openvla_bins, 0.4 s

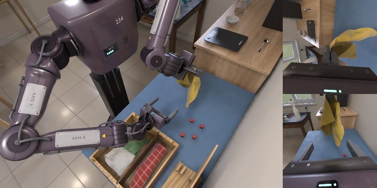R 112 50 782, 65 -46 61, 76 45 -47, 99. L 223 -124 768, 58 -9 81, -37 85 36, 2. Base. Camera 901, -10 -59 -80

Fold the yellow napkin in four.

129 128 130 136 128 128 229 126 127 128 130 127 121 0 128 128 128
